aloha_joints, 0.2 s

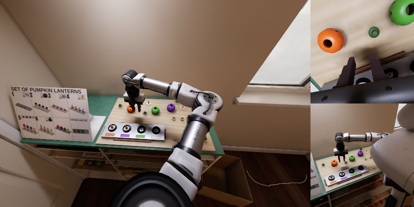R joints 45 96 -86 105 -84 93 -99, 725 68 965, 0 -1 -100, -34 -94 1, 30. Torso joints 652. Base. Camera 252 -8 1449, 73 -7 -68, -9 -100 0
[0.781, 1.671, -1.503, 1.837, -1.461, 1.617, -1.734, 0.27, 0.652, 0.000, 0.000, 0.000]

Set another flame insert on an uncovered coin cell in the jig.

[0.762, 1.655, -1.506, 1.675, -1.493, 1.632, -1.879, 0.27, 0.653, 0.000, 0.000, 0.000]
